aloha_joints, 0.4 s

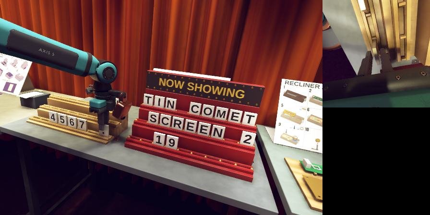R joints 40 -14 123 0 71 62, 395 -278 66, 0 0 -100, 98 -21 0, 20. Camera -261 -570 400, 94 9 -32, 12 -99 9
[0.694, -0.244, 2.150, 0.000, 1.236, 1.084, 0.18]

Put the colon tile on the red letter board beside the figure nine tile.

[0.692, -0.243, 2.147, 0.000, 1.239, 1.086, 0.00]
